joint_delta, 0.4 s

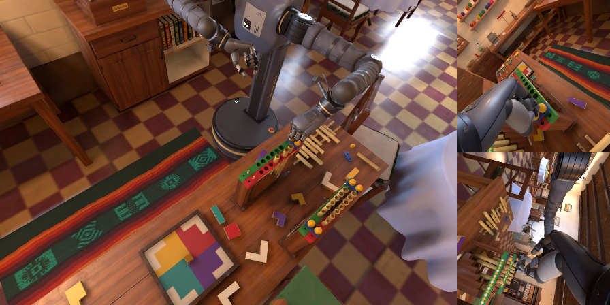R joints 99 5 -88 85 -31 37 53, 428 262 1122, 31 84 -44, -93 35 2, 14, tips 15 27 124, 15 67 125, 6 43 74, -10 40 66, -21 39 60. L joints 102 95 -87 93 103 -70 -21, 457 537 1032, 0 0 -100, -95 32 0, 0, tips 21 -43 81, 18 -46 124, 6 -43 74, -10 -40 66, -23 -39 60. Torso joints 649. Base. Camera 1035 708 1730, -42 -34 -84, -72 69 8

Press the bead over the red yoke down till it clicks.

R500499500499500500500501t500500500i500500500m500500500r500500500l500499499 L497488511441515480454500t500500500i500498501m500500500r500500500l501500500 B500500500
